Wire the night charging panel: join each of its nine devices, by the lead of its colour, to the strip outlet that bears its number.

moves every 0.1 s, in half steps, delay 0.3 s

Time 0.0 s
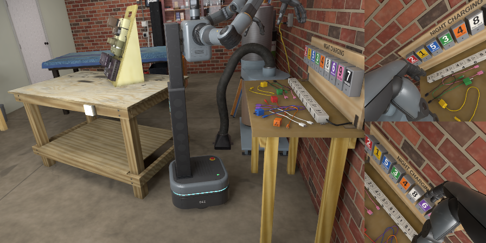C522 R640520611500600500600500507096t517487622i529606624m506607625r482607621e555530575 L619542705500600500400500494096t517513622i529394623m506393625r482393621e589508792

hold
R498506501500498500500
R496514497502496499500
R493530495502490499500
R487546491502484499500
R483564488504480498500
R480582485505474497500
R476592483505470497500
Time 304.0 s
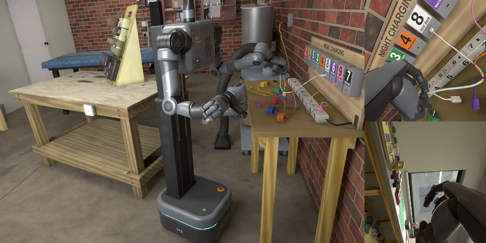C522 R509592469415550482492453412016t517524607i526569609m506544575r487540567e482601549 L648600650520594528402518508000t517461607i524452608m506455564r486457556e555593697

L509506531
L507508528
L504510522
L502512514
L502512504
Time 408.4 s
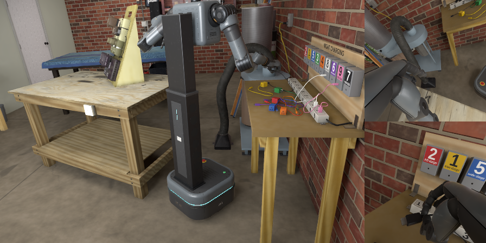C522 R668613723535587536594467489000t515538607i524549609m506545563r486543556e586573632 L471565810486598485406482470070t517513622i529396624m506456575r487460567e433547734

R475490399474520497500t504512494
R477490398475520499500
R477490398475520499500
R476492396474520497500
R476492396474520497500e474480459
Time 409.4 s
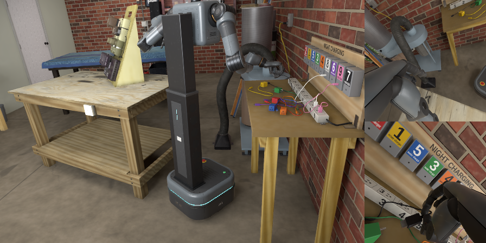C522 R655607666543588481585453475000t515538607i524549609m506545563r486543556e568566605 L471565810486598485406482470070t517513622i529396624m506456575r487460567e433547734

R477492398475520499500e476474469
R477492398475520499500e476472469
R478492400475520499500
R480492399473520500500t504510495i499489492
R483492400471520505500t504511494i499488491
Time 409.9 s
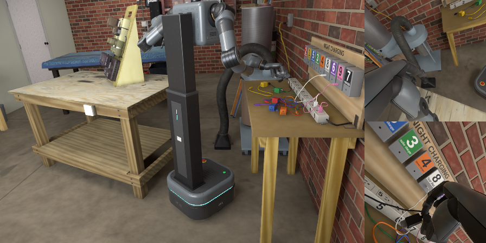C522 R649604637539580454579446472000t515539607i524549609m506545563r486543556e561559595 L471565810486598485406482470070t517513622i529396624m506456575r487460567e433547734

R492494406469522510500t504512494
R507496414469522515500e514492493
R525500428469520519500e533500500
R541504442471518523500t504511495i499489492e546512509
R558506463476514523500t504512494i499488491
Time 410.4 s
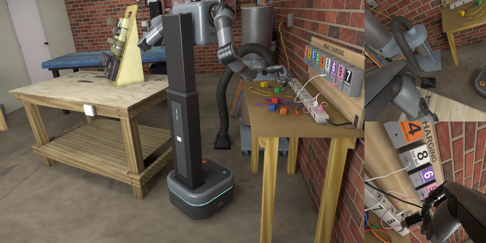C522 R644602609524566429577442472000t515539607i524549609m506545563r486543556e556553589 L471565810486598485406482470070t517513622i529396624m506456575r487460567e433547734

R566506484480512523500
R567506501482510522500
R566506513483508519500
R557504517488506517500
R544502517493506512500
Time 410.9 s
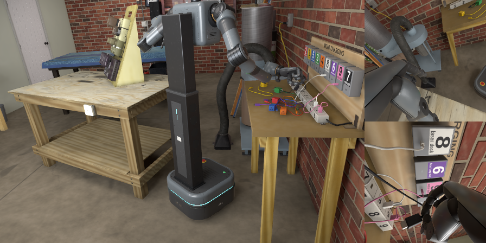C522 R657602598500550413584453473000t515539607i524549609m506545563r486543556e569556593 L471565810486598485406482470070t517513622i529396624m506456575r487460567e433547734

R528502513495504509500t504510495i499489492
R517502507496500506500t503507497i499492495
R508502503t503505498i499493496
hold
Rt503506497i499493495
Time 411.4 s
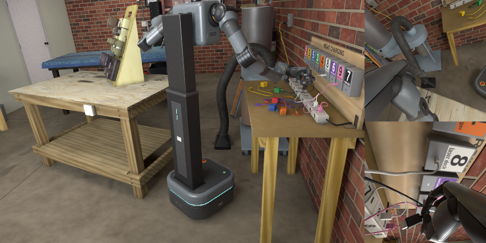C522 R669603602490541409588462472000t515539607i524549609m506545563r486543556e583561603 L471565810486598485406482470070t517513622i529396624m506456575r487460567e433547734

hold
hold
hold
hold
hold
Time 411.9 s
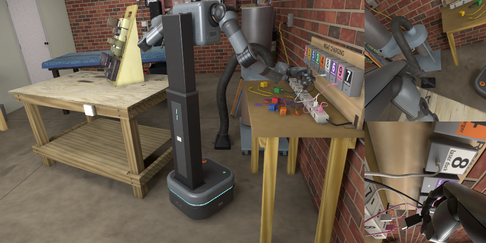C522 R670603602490541409589462473000t515538608i524549610m506545563r486543556e584561603 L471565810486598485406482470070t517513622i529396624m506456575r487460567e433547734

hold
hold
hold
hold
hold
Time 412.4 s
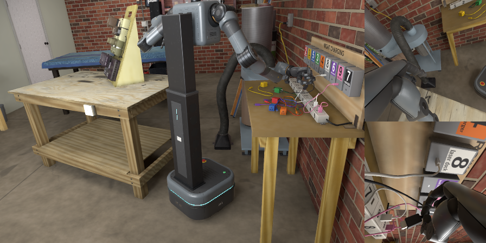C522 R670603602490541409589462473000t515538608i524549610m506545563r486543556e584561603 L471565810486598485406482470070t517513622i529396624m506456575r487460567e433547734

hold
hold
hold
hold
hold
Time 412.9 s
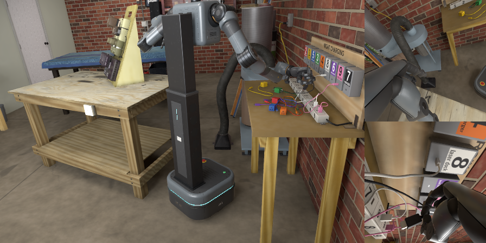C522 R670603602490541409589462473000t515538608i524549610m506545563r486543556e584561603 L471565810486598485406482470070t517513622i529396624m506456575r487460567e433547734

hold
hold
hold
hold
R505502497501500497500
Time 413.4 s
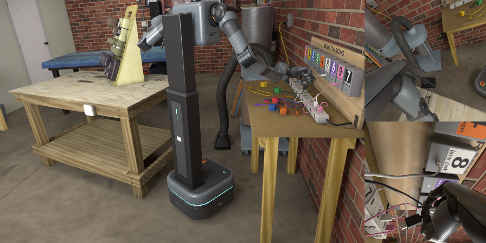C522 R670603602490541409589462473000t515538608i524549610m506545563r486543556e584561603 L471565810486598485406482470070t517513622i529396624m506456575r487460567e433547734

R514506493501498493500
R528512489502496490500
R536516487501494488500
R536520487502492486500
R532524489503492488500
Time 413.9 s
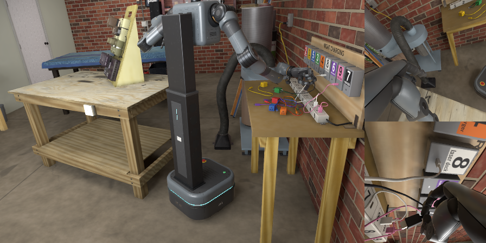C522 R672604601492541409587459474000t515538608i524549610m506545563r486543556e585561604 L471565810486598485406482470070t517513622i529396624m506456575r487460567e433547734

R521528492501496493500
R510528497
R502524499
R500514500502498499500
R498508501
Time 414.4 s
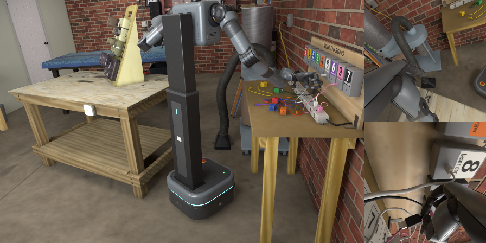C522 R680611598500543409584451477000t515538608i524549610m506545563r486543556e588562607 L471565810486598485406482470070t517513622i529396624m506456575r487460567e433547734

R498502501500500500500
R500500500
hold
hold
R500502500
R500506500
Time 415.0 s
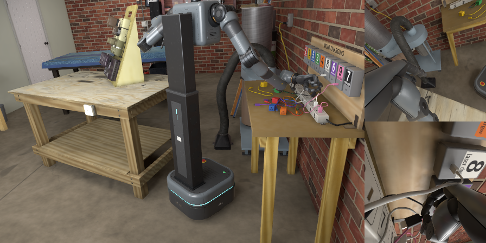C522 R680614598501543410584451478000t515538608i524549610m506545563r486543556e589563609 L471565810486598485406482470070t517513622i529396624m506456575r487460567e433547734

R500512500
R502516499
R502514499
R500508500
hold
hold
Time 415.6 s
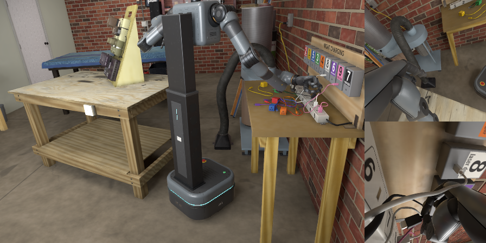C522 R680616598501543410584451478000t515538608i524549610m506545563r486543556e589563610 L471565810486598485406482470070t517513622i529396624m506456575r487460567e433547734

R500500500
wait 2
R500504500502498499500
R500508500
R499510498
R500510500
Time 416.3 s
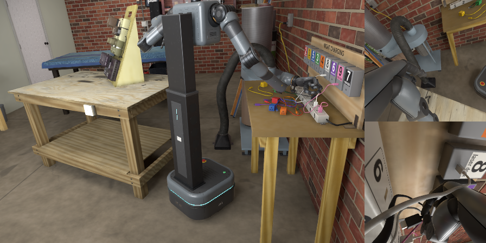C522 R680617598501543410584451478000t515538608i524549610m506545563r486543556e589564611 L471565810486598485406482470070t517513622i529396624m506456575r487460567e433547734

R497508504
R495504504e504496498
R494502505
R492500506t503507497i499492494
R490500507i499493494
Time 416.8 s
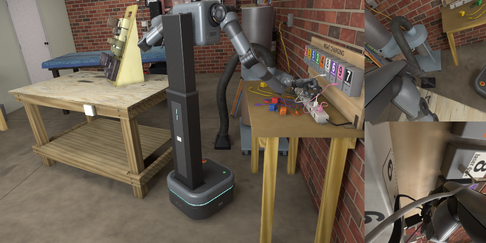C522 R680619599502544410584451478000t515538608i524549610m506545563r486543556e589564612 L471565810486598485406482470070t517513622i529396624m506456575r487460567e433547734

R490502507t503508496i499492493
R493502508t504509496i499490493
R493504508t504510495i499489492
R492504506t504511494i499488491
R494504505t504512493i499487490
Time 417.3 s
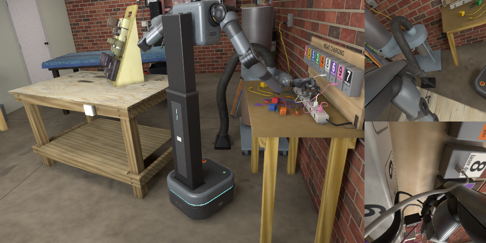C522 R678619600502543410584451478000t515539607i524550610m506545563r486543556e589564611 L471565810486598485406482470070t517513622i529396624m506456575r487460567e433547734

R496504502
hold
R499504498
hold
hold
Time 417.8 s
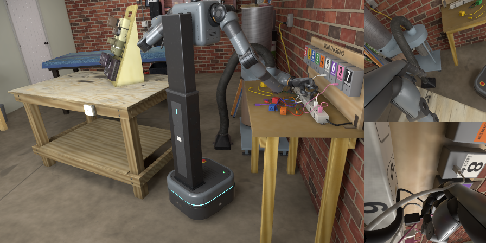C522 R677619602502544410584451478000t515539607i524550610m506545563r486543556e588564611 L471565810486598485406482470070t517513622i529396624m506456575r487460567e433547734

hold
hold
hold
hold
hold
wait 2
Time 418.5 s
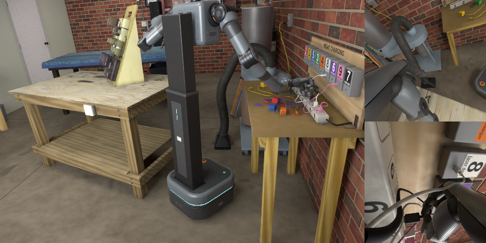C522 R677619602502544410584451478000t515539607i524550610m506545563r486543556e588564611 L471565810486598485406482470070t517513622i529396624m506456575r487460567e433547734

hold
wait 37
R499504498500506500500
R501506497500512500500
R501508497501514502500
R501510497501514502500
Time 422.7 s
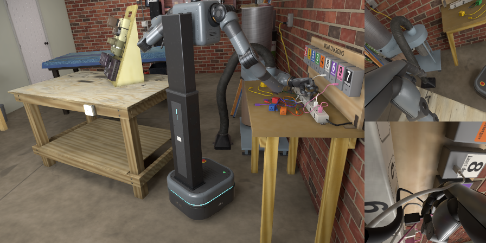C522 R677619602502544410584451478000t515540607i524550609m506545563r486543556e588564611 L471565810486598485406482470070t517513622i529396624m506456575r487460567e433547734

hold
hold
Rt505511494
hold
Rt505513493i499486489
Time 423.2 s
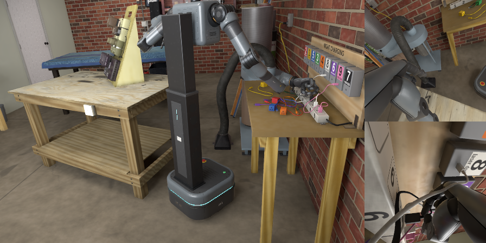C522 R677619602493544410581451469000t514540607i524550609m506545563r486543556e591566616 L471565810487598485406482470070t517513622i529396624m506456575r487460567e433547734

R500510500t506514492i499485488
R502512499
R501516497i499484488
R501516497
hold
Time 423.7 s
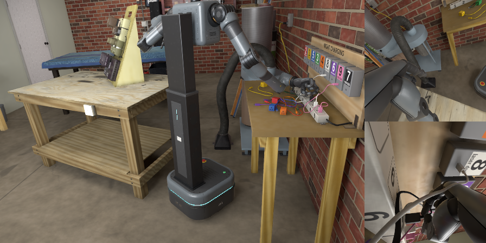C522 R676620602493544410581451469000t514540607i524550609m506545563r486543556e591566616 L471565810487598485406482470070t517513622i529396624m506456575r487460567e433547734

hold
hold
hold
hold
R498512496
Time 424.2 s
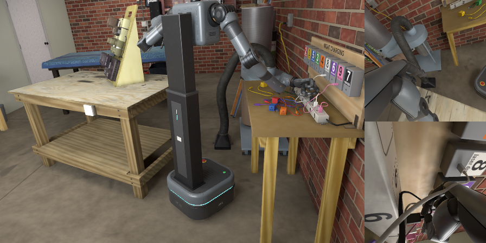C522 R677620602493544410581450469000t513541606i524550609m506545563r486543556e591566616 L471565810487598485406483470070t517513622i529396624m506456575r487460567e433547734

hold
hold
hold
hold
R498514496t507514492i499483487
R498518496t507515491i499482486
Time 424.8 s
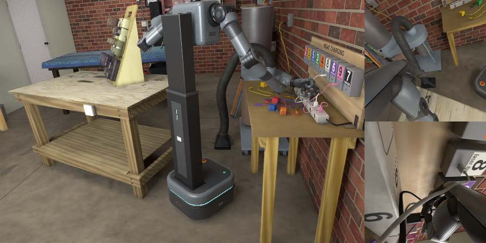C522 R677620602493544410581450469000t513541606i524550609m506545563r486543556e591566616 L471565810487598485406483470070t517513622i529396624m506456575r487460567e433547734

R498520496t507515491i499482485
R498518496
R497516495
Rt507515491
hold
hold
